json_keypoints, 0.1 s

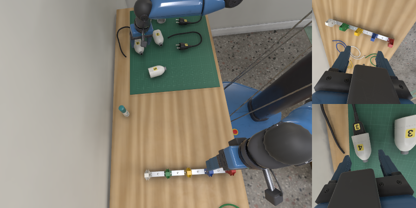R 661 -254 72, 22 -16 -96, -96 -21 -19, 72. L 426 348 210, 31 13 -94, -95 3 -31, 66. Base. Camera 572 339 752, 5 -35 -93, -99 9 -9
{"right": {"points": [634.4, -235.4, 187.6, 705.1, -244.6, 80.6, 616.9, -264.1, 63.5]}, "left": {"points": [389.3, 332.2, 323.4, 384.9, 349.1, 197.0, 467.2, 346.9, 223.4]}, "base": [0.0, 0.0, 0.000]}

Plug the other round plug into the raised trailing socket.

{"right": {"points": [610.0, -231.6, 222.0, 680.0, -240.9, 114.7, 591.8, -260.4, 98.1]}, "left": {"points": [388.9, 332.2, 323.6, 384.6, 349.1, 197.2, 466.8, 346.9, 223.7]}}
